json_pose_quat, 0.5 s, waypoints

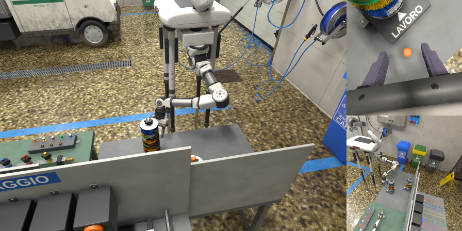R 522 -337 75, 34 -23 -91, -56 -83 0, 56. Base. Camera 1514 -416 1079, -75 14 -65, 20 98 -2
{"arm": {"position": [0.522, -0.337, 0.075], "rotation": [0.062, 0.935, -0.284, 0.203], "gripper": 0.056}, "base": [0.000, 0.000, 0.000]}

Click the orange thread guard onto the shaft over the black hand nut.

{"arm": {"position": [0.520, -0.338, 0.020], "rotation": [0.063, 0.935, -0.283, 0.206], "gripper": 0.038}}
